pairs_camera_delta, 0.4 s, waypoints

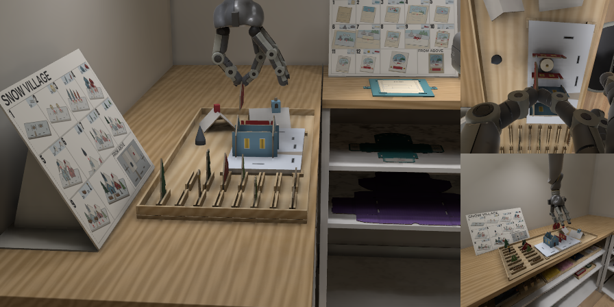R 26 -176 1700, 6 95 30, 99 -2 -14, 0, tips 0 -11 175, 30 96 176, 0 8 178, -30 95 176. Base. Camera 531, -2 -95 -31

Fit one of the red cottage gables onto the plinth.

position x=+2 y=+29 z=+21 rotation rx=+0.0 ry=+0.1 rz=-0.3 thumb thumb_x=+0 thumb_y=+27 thumb_z=-15 index index_x=+0 index_y=+0 index_z=+0 middle middle_x=+0 middle_y=-42 middle_z=-28 ring ring_x=+0 ring_y=+0 ring_z=+0 | base forward=+0 left=+0 turn_left=+0.0
